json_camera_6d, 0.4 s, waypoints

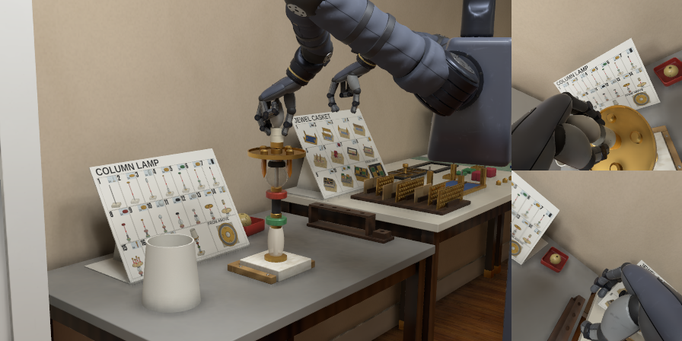R 250 -177 1865, 0 98 19, -77 -13 63, 44, tips 15 18 125, 24 77 126, 7 77 126, -10 40 66, -22 39 59. L 52 -99 1606, 0 98 19, 91 8 -40, 23, tips 14 -28 124, 24 -66 125, 6 -66 125, -10 -41 57, -22 -41 52. Base. Camera 560, 0 -98 -19
{"right": {"position": [0.250, -0.177, 1.865], "rotation": [-0.641, 0.142, -0.754, -0.767, -0.125, 0.629], "gripper": 0.044, "thumb": [0.015, 0.018, 0.125], "index": [0.024, 0.077, 0.126], "middle": [0.007, 0.077, 0.126], "ring": [-0.010, 0.040, 0.066], "little": [-0.022, 0.039, 0.059]}, "left": {"position": [0.052, -0.099, 1.606], "rotation": [0.411, -0.172, 0.895, 0.912, 0.076, -0.404], "gripper": 0.023, "thumb": [0.014, -0.028, 0.124], "index": [0.024, -0.066, 0.125], "middle": [0.006, -0.066, 0.125], "ring": [-0.010, -0.041, 0.057], "little": [-0.022, -0.041, 0.052]}, "base": [0.000, 0.000, 0.000]}

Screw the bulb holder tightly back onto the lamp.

{"right": {"position": [0.250, -0.177, 1.866], "rotation": [-0.641, 0.142, -0.754, -0.767, -0.125, 0.629], "gripper": 0.044, "thumb": [0.015, 0.018, 0.125], "index": [0.024, 0.077, 0.126], "middle": [0.007, 0.077, 0.126], "ring": [-0.010, 0.040, 0.065], "little": [-0.021, 0.039, 0.059]}, "left": {"position": [0.053, -0.099, 1.607], "rotation": [0.910, -0.078, 0.408, 0.415, 0.172, -0.893], "gripper": 0.008, "thumb": [0.017, -0.050, 0.117], "index": [0.022, -0.055, 0.122], "middle": [0.006, -0.057, 0.122], "ring": [-0.011, -0.042, 0.056], "little": [-0.021, -0.041, 0.052]}, "base": [0.000, 0.000, -0.001]}
